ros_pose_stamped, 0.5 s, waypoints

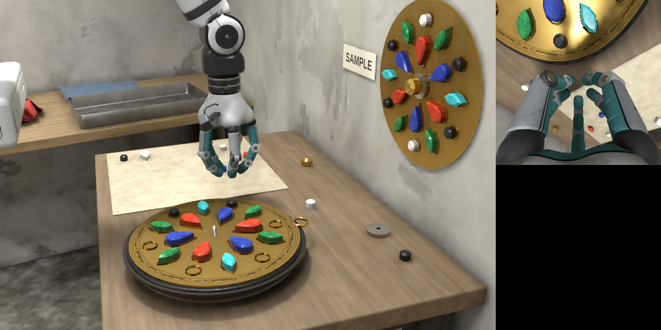R 518 -31 90, 0 -1 -100, 3 100 -1, 28, tips 0 -22 147, 21 -7 147, 13 18 147, -13 18 147, -21 -7 147. Base. Camera 258 -916 470, 30 88 -38, 94 -33 -3
pose: {position: {x: 0.5176, y: -0.0307, z: 0.0897}, orientation: {x: 0.016, y: 1.000, z: -0.005, w: 0.001}}
gripper: {position: 0.0283}
thumb: {thumb_x: 0.0000, thumb_y: -0.0218, thumb_z: 0.1468}
index: {index_x: 0.0212, index_y: -0.0069, index_z: 0.1466}
middle: {middle_x: 0.0131, middle_y: 0.0182, middle_z: 0.1469}
ring: {ring_x: -0.0129, ring_y: 0.0180, ring_z: 0.1467}
little: {little_x: -0.0211, little_y: -0.0069, little_z: 0.1468}
base: {forward: 0.0000, left: 0.0000, turn_left: 0.000}

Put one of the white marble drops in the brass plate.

pose: {position: {x: 0.5636, y: 0.1497, z: 0.0774}, orientation: {x: 0.025, y: 1.000, z: -0.001, w: 0.001}}
gripper: {position: 0.0287}
thumb: {thumb_x: 0.0000, thumb_y: -0.0222, thumb_z: 0.1461}
index: {index_x: 0.0219, index_y: -0.0069, index_z: 0.1467}
middle: {middle_x: 0.0130, middle_y: 0.0181, middle_z: 0.1470}
ring: {ring_x: -0.0127, ring_y: 0.0180, ring_z: 0.1468}
little: {little_x: -0.0209, little_y: -0.0069, little_z: 0.1468}
base: {forward: 0.0000, left: 0.0002, turn_left: 0.000}
